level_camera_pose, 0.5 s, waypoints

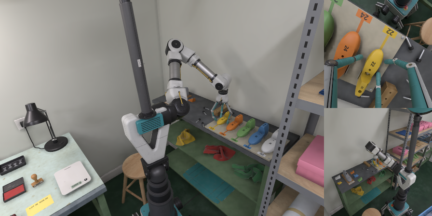R 339 796 1192, -2 100 2, -60 -3 80, 64, tips 0 -59 199, 24 15 200, -24 15 200. Base. Camera 813, -4 49 87, 100 9 0
R585699548498600502440497580064t500500500i500500500m500500500 B500500500

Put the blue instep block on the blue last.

R585698548498600502440497580054t500508501i497498500m503498500
